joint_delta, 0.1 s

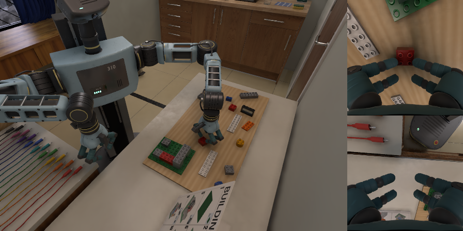R joints 125 43 -114 121 -68 79 130, 385 -133 877, 0 0 -100, -50 86 0, 32, tips 19 -24 109, 19 24 109, -19 24 109, -19 -24 109. L joints 96 59 -102 99 -88 83 -136, 486 283 782, 0 0 -100, -100 -6 0, 24, tips 19 20 109, 19 -20 109, -19 -20 109, -19 20 109. Torso joints 540. Base. Camera 870 -124 1451, -61 38 -69, 54 84 -2

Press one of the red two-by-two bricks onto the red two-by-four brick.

R500500500500500500500501t500500500i500500500m500500500r500500500 L494499497502492492499481t500496500i500505500m500505500r500496500 B500500500
